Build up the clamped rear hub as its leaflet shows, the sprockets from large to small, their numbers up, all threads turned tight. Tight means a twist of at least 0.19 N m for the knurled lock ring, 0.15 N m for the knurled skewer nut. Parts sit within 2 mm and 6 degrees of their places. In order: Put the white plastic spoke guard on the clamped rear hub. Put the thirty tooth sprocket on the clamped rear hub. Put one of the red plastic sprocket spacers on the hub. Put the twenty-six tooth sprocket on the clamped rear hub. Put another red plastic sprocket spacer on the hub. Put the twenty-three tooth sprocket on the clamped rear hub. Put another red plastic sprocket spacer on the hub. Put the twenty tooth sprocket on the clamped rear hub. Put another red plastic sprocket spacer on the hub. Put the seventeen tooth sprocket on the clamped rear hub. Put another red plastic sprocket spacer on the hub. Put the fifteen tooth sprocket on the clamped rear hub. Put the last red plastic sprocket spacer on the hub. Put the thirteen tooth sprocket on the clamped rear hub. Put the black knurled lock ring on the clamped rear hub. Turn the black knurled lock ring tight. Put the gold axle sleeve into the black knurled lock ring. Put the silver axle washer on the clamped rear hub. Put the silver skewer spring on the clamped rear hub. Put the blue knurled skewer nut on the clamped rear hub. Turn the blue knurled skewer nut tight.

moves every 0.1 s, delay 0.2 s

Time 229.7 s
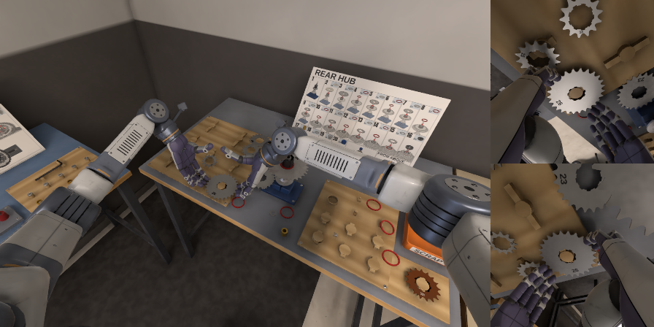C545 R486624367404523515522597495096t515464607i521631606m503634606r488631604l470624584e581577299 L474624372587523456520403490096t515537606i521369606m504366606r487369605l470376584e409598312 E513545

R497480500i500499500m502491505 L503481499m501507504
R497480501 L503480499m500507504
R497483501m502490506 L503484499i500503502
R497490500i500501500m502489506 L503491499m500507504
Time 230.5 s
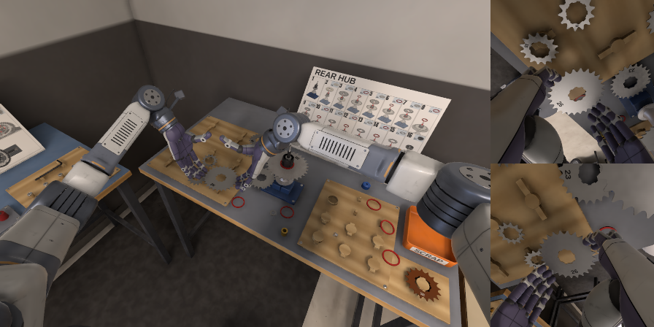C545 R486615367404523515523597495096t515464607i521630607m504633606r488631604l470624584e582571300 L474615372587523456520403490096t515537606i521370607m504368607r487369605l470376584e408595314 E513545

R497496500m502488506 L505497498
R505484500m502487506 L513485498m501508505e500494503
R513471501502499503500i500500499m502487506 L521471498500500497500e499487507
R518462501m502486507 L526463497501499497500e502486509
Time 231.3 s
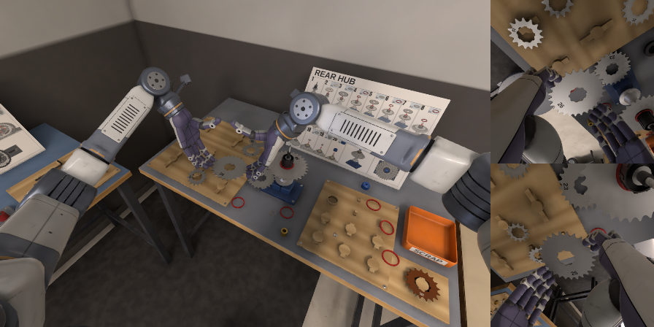C545 R495601367404524514524597497096t515464607i521629607m504630608r488631604l470624584e589565299 L482601372587524457521403489096t515537606i521371607m503369608r487369605l470376584e409590317 E513545

R518462500503498503500 L528462497500499496500i500501502e507481513
R520463500 L530464496
R522464500503498503500e515486492 L532465496501499496500i500502501m502509505
R526470500502498502500e516487491 L536471497501499496500i500502501
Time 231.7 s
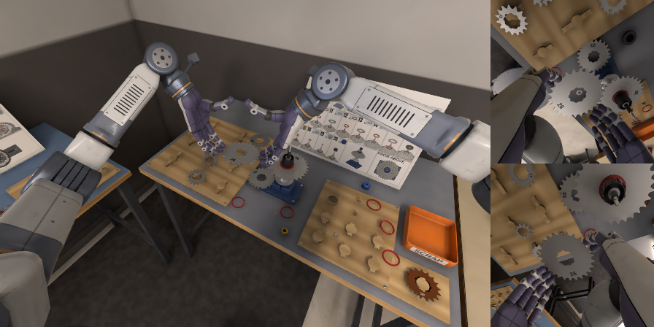C545 R504587367404524513525597499096t515464607i521630606m504630608r488631604l470624584e595558296 L491587371588523459520403488096t515537606i521370607m504369607r487369605l470376584e412583322 E513545

R530475500502498502500 L540476498
R533484500502498503500m501489505 L544484497500499496500i500502501
R536488501m501490505 L546488498m502510505
R537495500502498503500 L547495497500499496500
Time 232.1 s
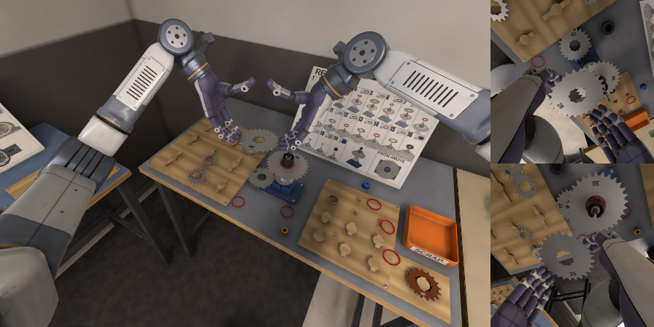C545 R517575367404526512526597501096t515464607i521630606m504629609r488631604l470624584e601552293 L504575371589524461520403486096t515537606i521370607m504369607r487369605l470376584e420578327 E513545

R536499500502498503500m502490505 L546498497
R527507500502498503500 L537507497500499496500
R516515500e510510491 L526515497m502510506
R504521500m502490505e506512494 L514522498
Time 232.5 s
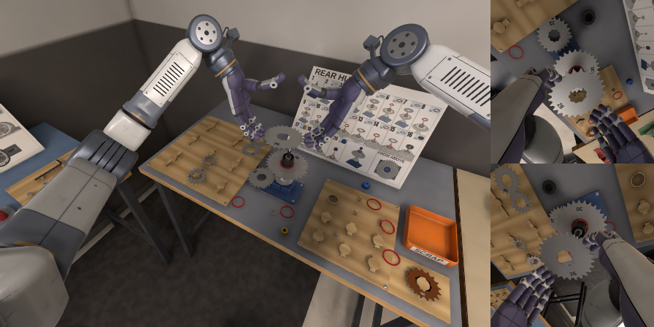C545 R533574367404526510526597502096t515464607i521630606m504630609r488631604l470624584e608552288 L520574370590523463519403486096t515537606i522371607m504369607r487369605l470376584e430577330 E513545

R497524500e503512497 L508524498i499501501
R495525500m502491505e501516498 L505525498m502511506
R495524500e501514498 L505524498
R495516500e500511499 L505515498
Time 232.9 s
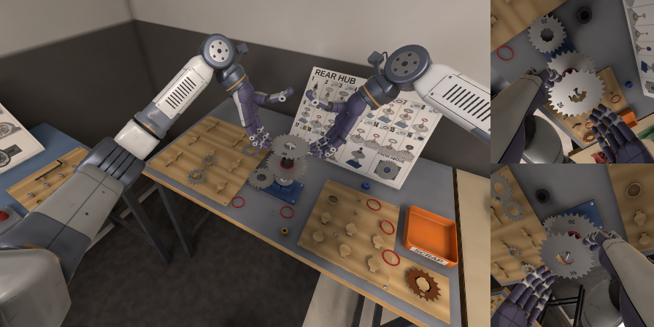C545 R537583366404526510526597503096t515464607i521630606m504630608r488631604l470624584e611556285 L524583370590523463519403486096t515537606i521370607m504369608r487369605l470376584e433581329 E513545

Re500507499 L505506497
hold
Rm502489505 Lm502511505
hold
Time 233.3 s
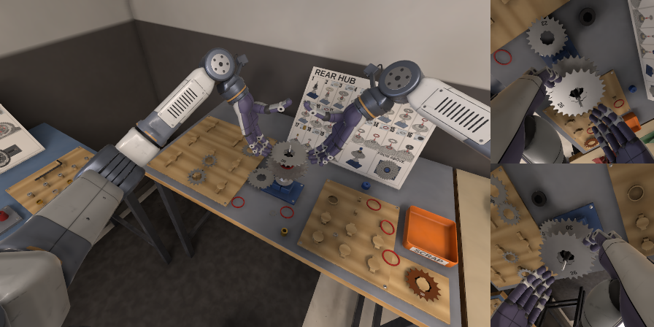C545 R537589366404525510526597503096t515464607i521630606m504631608r488631604l470624584e611559285 L524589370590523463519403486096t515537606i521371607m504369608r487369605l470376584e432584327 E513545

hold
Rm502489505 Li500500499m502511505
hold
R492499500501499500500 L502501498500500494500
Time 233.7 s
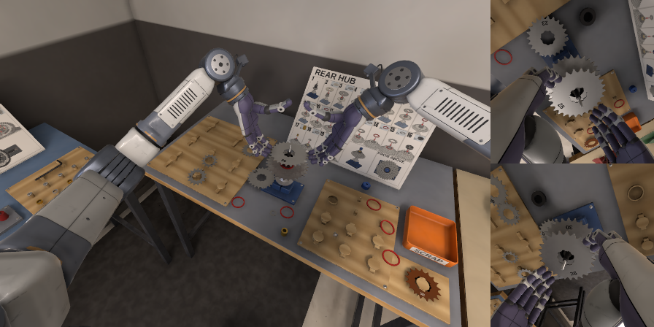C545 R537589366404526510526597503096t515464607i521630606m504631608r488631604l470624584e611559285 L524589370590523463519403486096t515537606i521371608m504370608r487369605l470376584e432584327 E513545

R487500500502499495500 L498505498500500489500i500499500
R483502499502499491500 L494509497500500485500
R481502499502499490500 L492511497501500483500m502510505
R483503499501499492500 L494509497501500485500
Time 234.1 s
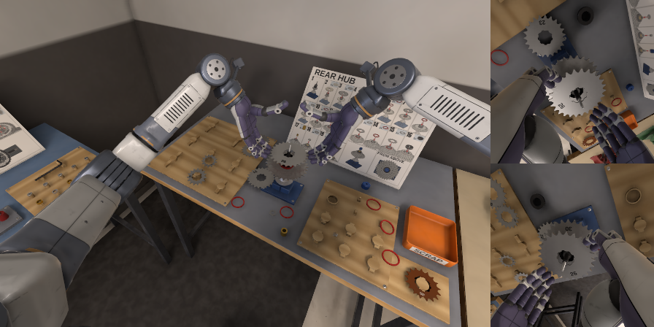C545 R536590367406532510532595504096t515464607i521630606m504631608r488631604l470624584e610558286 L522591370592518464513402485096t515537606i521371607m504370608r487369605l470376584e430587326 E513545

R489503500 L500506498m502509505
R494504499m501489505 L505502498
R498502499 L508500498
R498501499 L508499497499501497500
